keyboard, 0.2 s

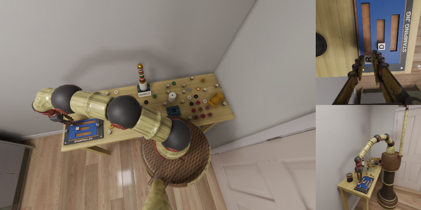R -645 965 323, 2 100 -1, 19 -1 -98, 21. Camera 1067, 1 90 43, 100 -1 0

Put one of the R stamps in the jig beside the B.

> d1 f5 x8
